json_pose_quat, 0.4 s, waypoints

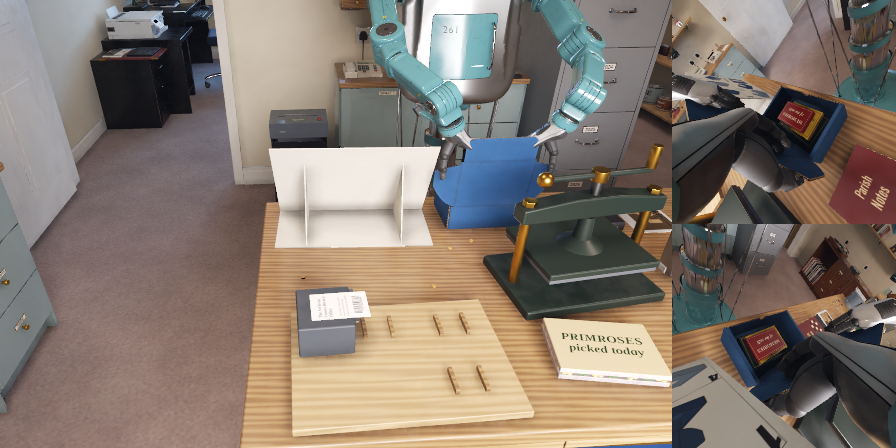R 533 -111 173, 7 -18 -98, -34 92 -20, 40, tips 14 19 124, 21 74 126, 4 74 125. L 529 118 173, 6 18 -98, 31 93 19, 39, tips 14 -19 125, 21 -73 125, 4 -74 126. Base. Camera 1692 -473 755, -85 4 -53, 5 100 -1
{"right": {"position": [0.533, -0.111, 0.173], "rotation": [0.019, -0.178, 0.979, -0.096], "gripper": 0.040, "thumb": [0.014, 0.019, 0.124], "index": [0.021, 0.074, 0.126], "middle": [0.004, 0.074, 0.125]}, "left": {"position": [0.529, 0.118, 0.173], "rotation": [0.017, 0.158, 0.983, 0.095], "gripper": 0.039, "thumb": [0.014, -0.019, 0.125], "index": [0.021, -0.073, 0.125], "middle": [0.004, -0.074, 0.126]}, "base": [0.000, 0.000, 0.000]}

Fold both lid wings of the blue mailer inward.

{"right": {"position": [0.522, -0.105, 0.176], "rotation": [0.046, -0.028, 0.995, -0.089], "gripper": 0.036, "thumb": [0.015, 0.021, 0.124], "index": [0.021, 0.073, 0.126], "middle": [0.004, 0.073, 0.125]}, "left": {"position": [0.518, 0.112, 0.176], "rotation": [0.045, 0.008, 0.995, 0.091], "gripper": 0.036, "thumb": [0.017, -0.023, 0.124], "index": [0.021, -0.073, 0.126], "middle": [0.004, -0.073, 0.125]}}
